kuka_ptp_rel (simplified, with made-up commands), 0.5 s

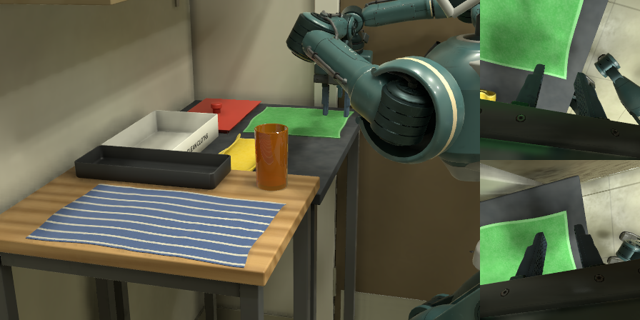R joints 117 39 -123 80 103 -78 -84, 564 -300 61, 12 -13 -98, -88 -47 -4, 38. L joints 108 -14 -107 56 115 -84 4, 475 -130 63, 3 2 -100, -88 -47 -3, 41. Torso joints 257. Base. Camera -605 1241 547, 68 -65 -33, -70 -72 -3

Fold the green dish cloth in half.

R: PTP_REL {A1 -4.16, A2 0.41, A3 0.89, A4 -0.05, A5 0.00, A6 2.78, A7 -0.75}
L: PTP_REL {A1 -2.99, A2 0.75, A3 -1.44, A4 3.45, A5 -2.53, A6 3.45, A7 2.95}
